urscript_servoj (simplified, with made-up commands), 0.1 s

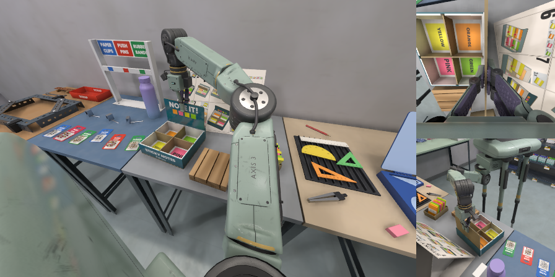R joints -19 117 -88 56 -68 106 -22, 619 469 150, 0 0 -100, 98 19 0, 2. Torso joints 603. Base. Camera 225 50 443, 62 45 -64, 58 -81 0
servoj([-0.3375, 2.0358, -1.5427, 0.9712, -1.1934, 1.8488, -0.3921])
rq_move(250)
set_torso([0.603])
set_base([0.000, 0.000, 0.0000])

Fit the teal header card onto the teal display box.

servoj([-0.3219, 2.0144, -1.5472, 1.0134, -1.1998, 1.8200, -0.3733])
rq_move(255)
set_base([0.000, 0.000, -0.0001])
